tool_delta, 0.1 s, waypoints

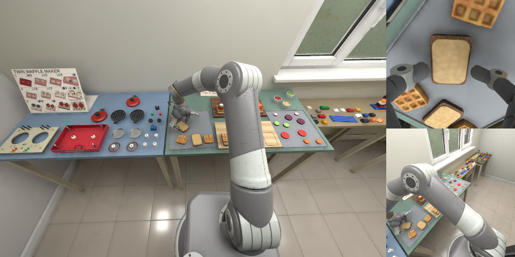R -73 740 609, 2 100 1, 69 -2 72, 57, tips 0 -41 165, 30 123 159, 0 39 167, -30 124 157. Base. Camera 778, 0 79 61, 100 0 0

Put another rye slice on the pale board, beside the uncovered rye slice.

R500500512500500498501t500500500i500502498m500500500r500499501 B500500500
